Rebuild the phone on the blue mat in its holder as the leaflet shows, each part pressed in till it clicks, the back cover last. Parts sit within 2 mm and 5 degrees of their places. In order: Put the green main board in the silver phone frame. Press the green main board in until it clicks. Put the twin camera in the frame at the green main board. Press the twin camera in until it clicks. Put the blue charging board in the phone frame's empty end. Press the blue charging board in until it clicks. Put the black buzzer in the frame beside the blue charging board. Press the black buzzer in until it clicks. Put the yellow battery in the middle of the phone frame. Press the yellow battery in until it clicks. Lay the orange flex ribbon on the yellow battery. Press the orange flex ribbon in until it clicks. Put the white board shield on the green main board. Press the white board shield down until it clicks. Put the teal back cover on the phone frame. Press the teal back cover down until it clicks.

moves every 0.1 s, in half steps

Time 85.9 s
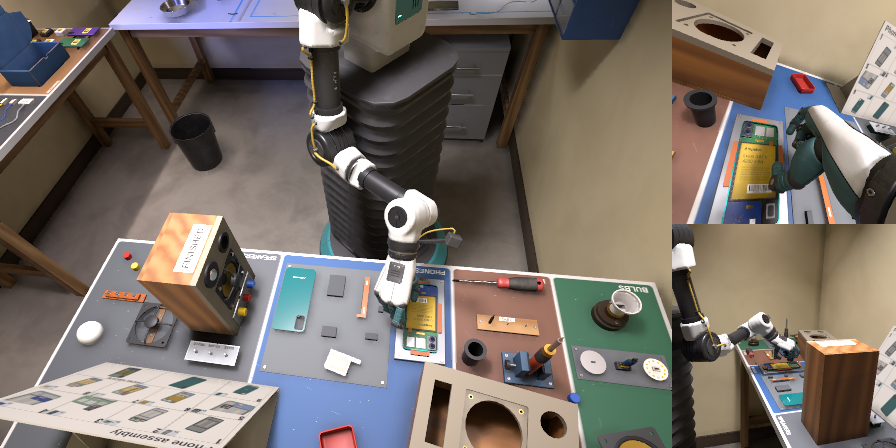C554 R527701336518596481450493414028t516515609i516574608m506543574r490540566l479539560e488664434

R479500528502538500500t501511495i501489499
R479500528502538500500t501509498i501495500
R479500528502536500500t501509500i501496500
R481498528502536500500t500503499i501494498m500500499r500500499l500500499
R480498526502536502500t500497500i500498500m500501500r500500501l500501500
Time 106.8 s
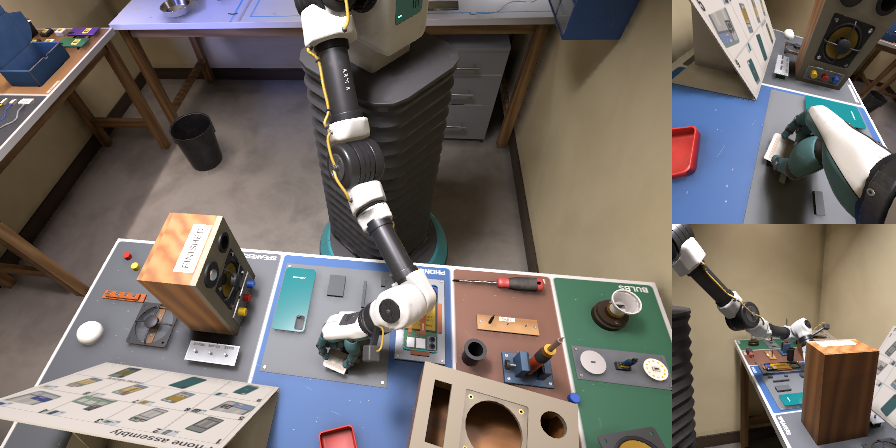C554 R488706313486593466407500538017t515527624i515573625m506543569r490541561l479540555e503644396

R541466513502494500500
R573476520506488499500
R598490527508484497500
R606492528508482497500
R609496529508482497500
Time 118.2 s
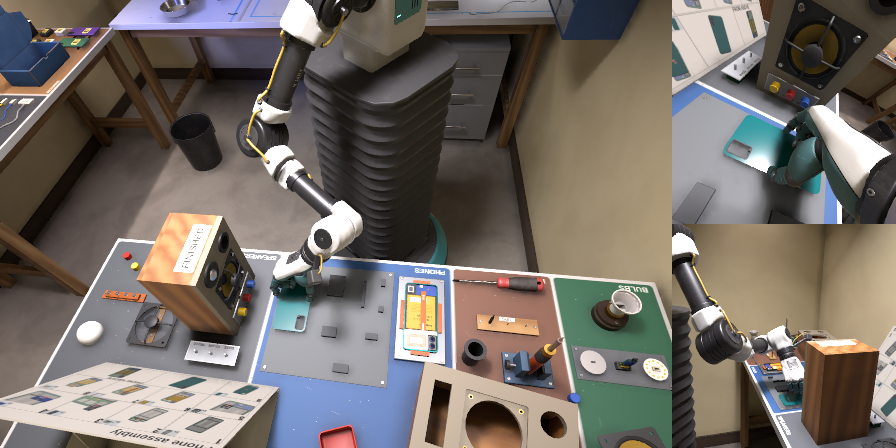C554 R461709352497597475401501515039t515510624i515584625m506544572r490540564l479539558e448649429

Rm500500497r500500497
Rm500500497r500500497l501501497
Rm500500497r500500497
Rm500500497r500500497l500500498
R502496500m500500497l500500498
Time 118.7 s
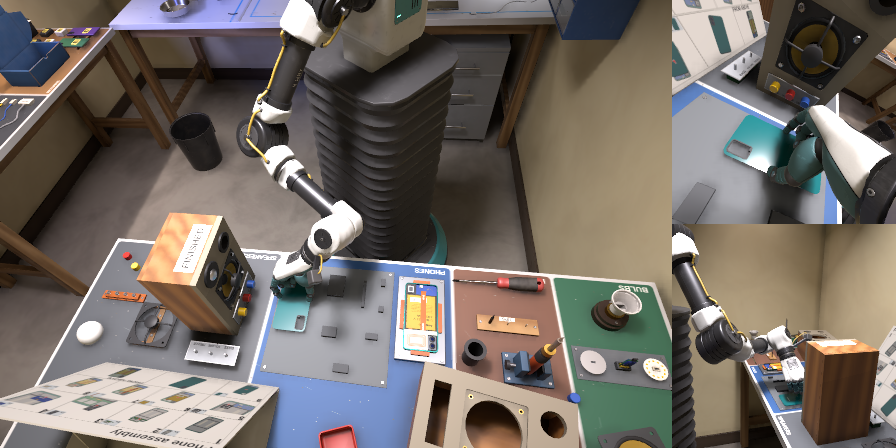C554 R461709352497597475401501515039t515510624i515584626m506544568r491540560l479539554e448649429

hold
R502494500m500501497r500501498l500501499
R502490502
R502476502
R508462501r499502499l500501499
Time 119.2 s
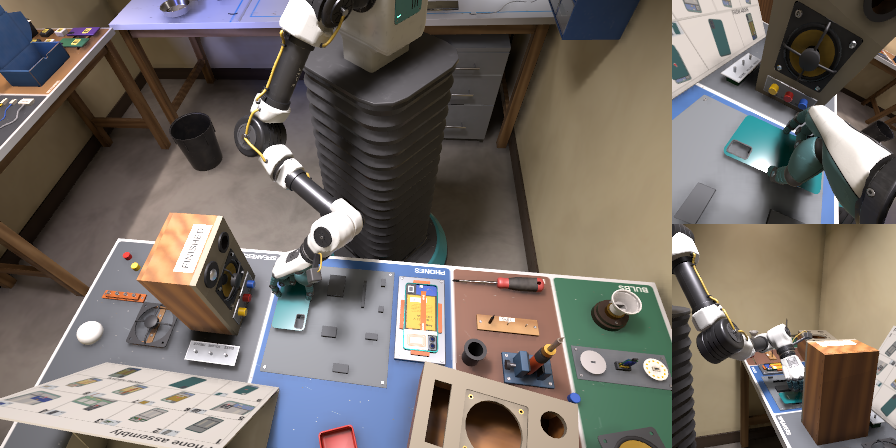C554 R461706352497597475401501515039t515510624i515584626m506545564r491541558l479540553e447648428

R533458494
R563466487
R592480482
R608490479
R614498480
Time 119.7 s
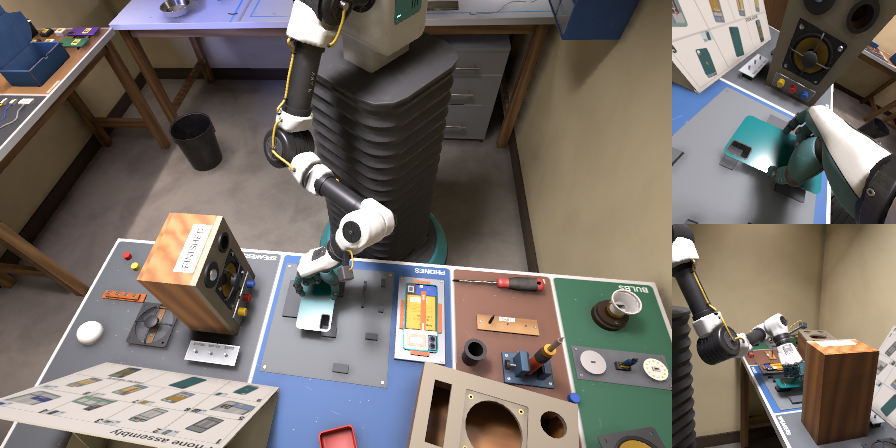C554 R480701348497597475401501515039t515510624i515584626m506545564r490542557l478541552e463656426

R614498480
R612498480
R610498479
R610498479
R610498480
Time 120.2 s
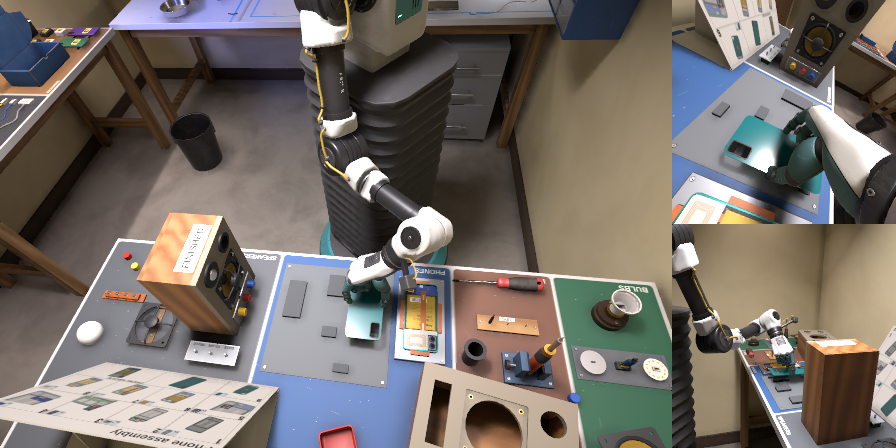C554 R507701343497597475401500515039t515510624i515584626m506545564r490542557l478541552e495661422

R612496480
R608496481
R602496482
R591498486
R565506490
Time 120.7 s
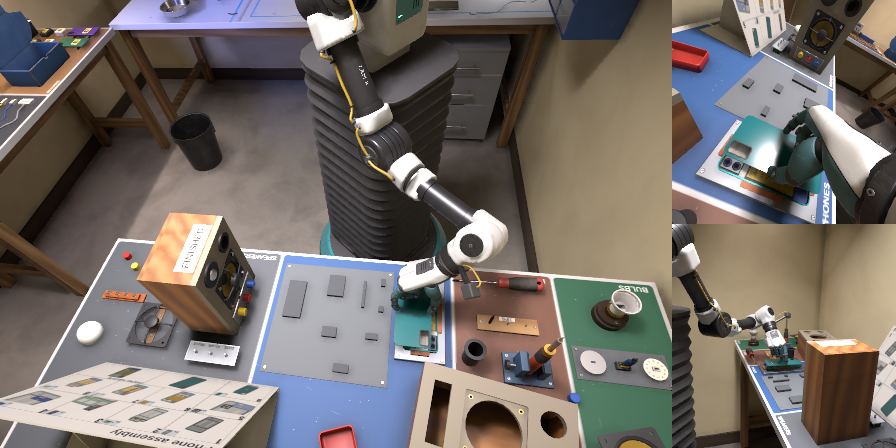C554 R533701338496597475401500515039t515510624i515584626m506545564r490542557l478541552e520653416

R538512495
R514510500
hold
hold
hold
hold
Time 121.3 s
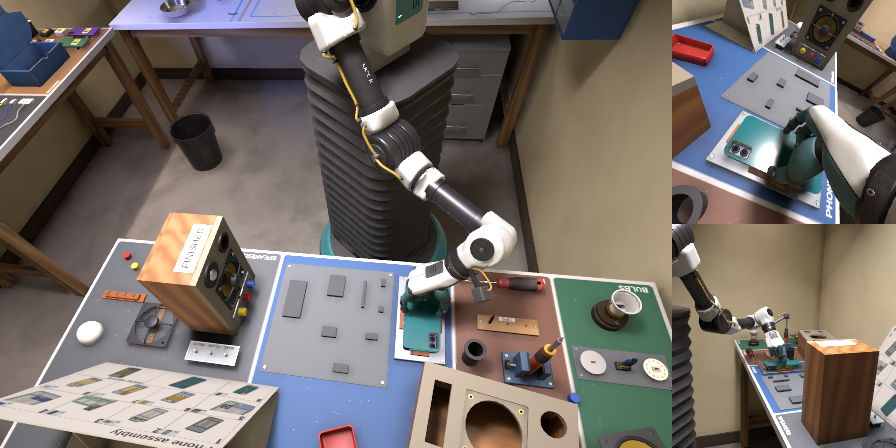C554 R536703337497597475401500515039t515510624i515584626m506545564r490542557l478541552e524651415

hold
R498496502
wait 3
R499504504498500500500
R497510505494500501500
R499514504
R501510504
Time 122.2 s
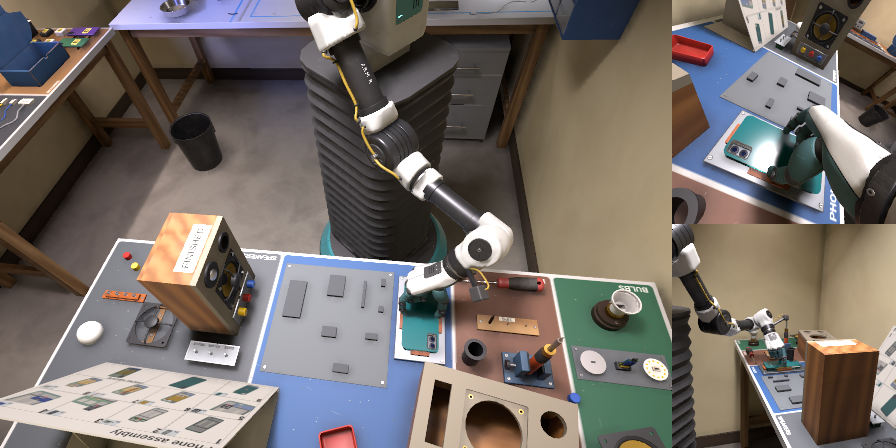C554 R535705337496596473401500515039t515510624i515584626m506545564r490542557l478541552e523651416

R500504502
hold
hold
hold
Rt501506500i501494500m500500501l500500501
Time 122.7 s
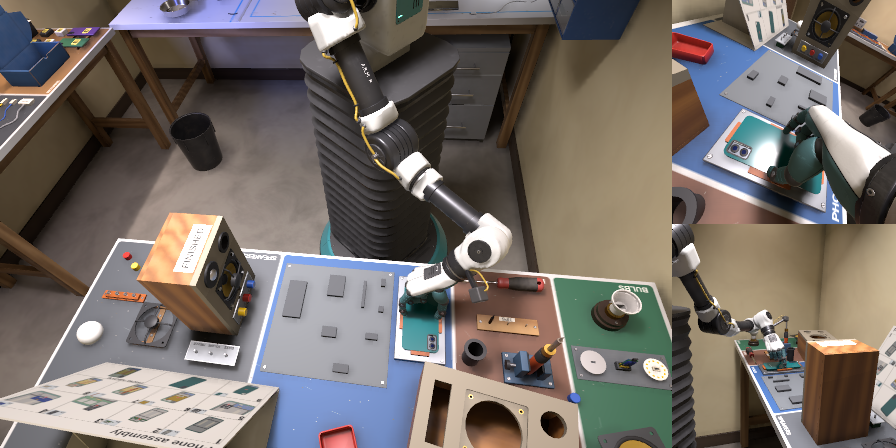C554 R535706337496596473401500514039t515510624i515584626m506545564r490542557l478541552e523651416

Rt500501500i500499500m500499504r500499504l500500502
Rt500496500i500505500m500498508l500499503
Rt500494500i500507500m500499508r500499507l501498506
Rt500494500r500499505
Rr500499503l501499503
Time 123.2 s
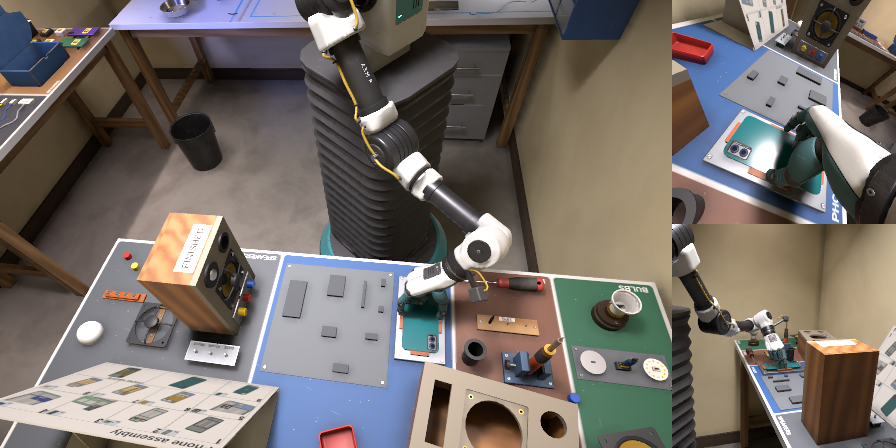C554 R535706337496596473401500515047t515504625i515590626m506543573r490540564l479539558e523651416

R500492502r500500502l500500501
R500484502r500500501l500500501
R495480505500500502500
R483484507501500504500
R473490509501502506500
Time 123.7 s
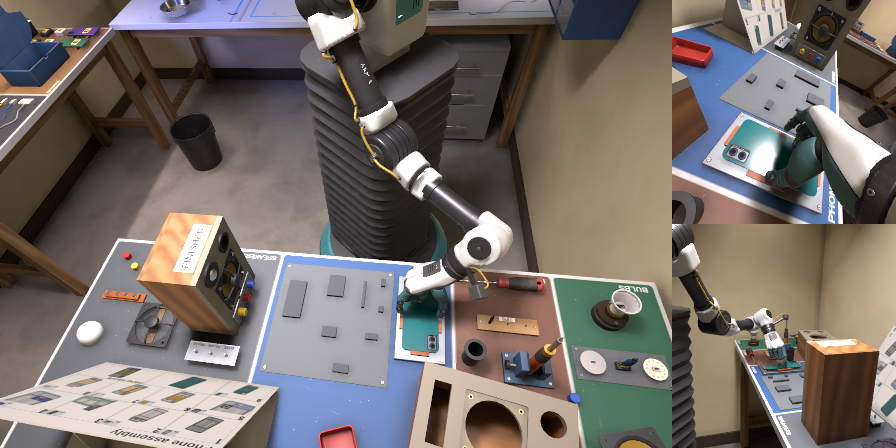C554 R534704338495596473401499514049t515503624i515590626m506543574r490540566l479539560e522652416

R467494510503502508500
R465496510503502508500
R465498510503502508500
R473504509501502508500
R485512507
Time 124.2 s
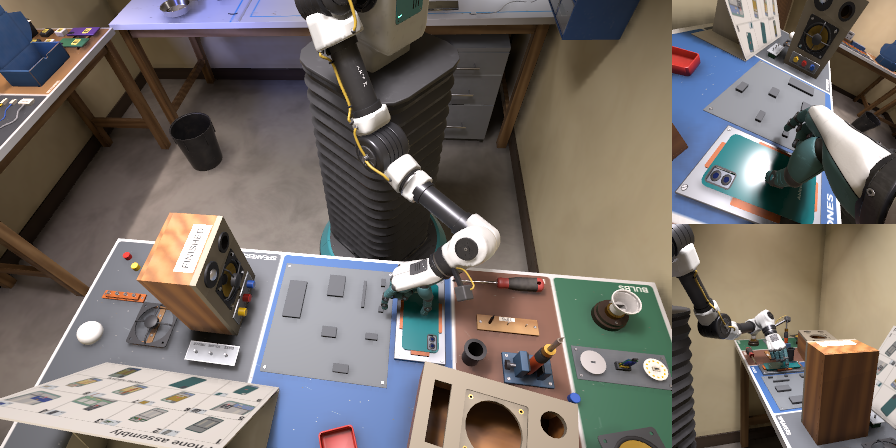C554 R525704340489596475402493516049t515503624i515590626m506543574r490540566l479539560e518654417

R495520505500500502500
R500524502
R501532504
R499542504
R498544502
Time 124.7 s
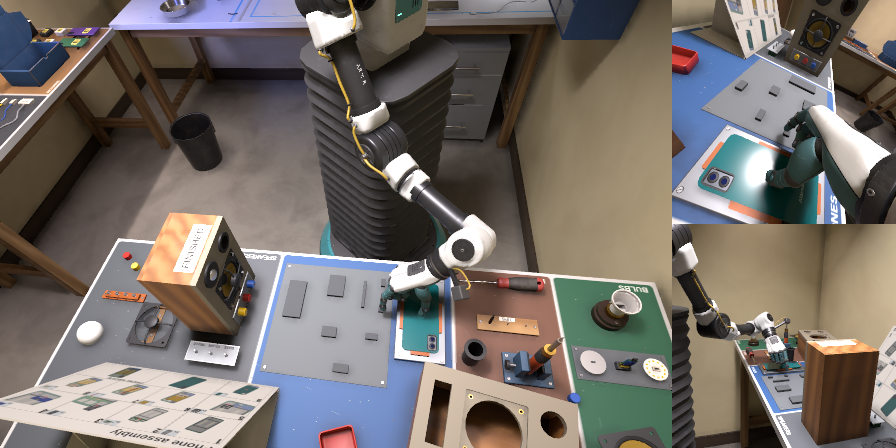C554 R525706340491596474401495516048t515504624i515590626m506543574r490540566l479539560e518654417

hold
R498542502
hold
hold
R497520505t500492501i500505500
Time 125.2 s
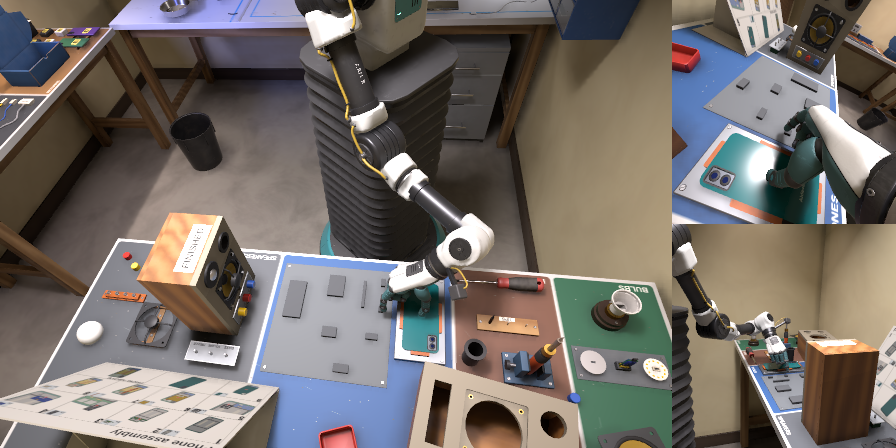C554 R525707340493596473401497515047t515505624i515590626m506543574r490540566l479539560e517654417

R495496505t500484499i500511499
R494460509502502512500t499481497
R489422518494502511500t498484496
R473402543481502509500t499498500i500502500
R453408567473502507500t500504502
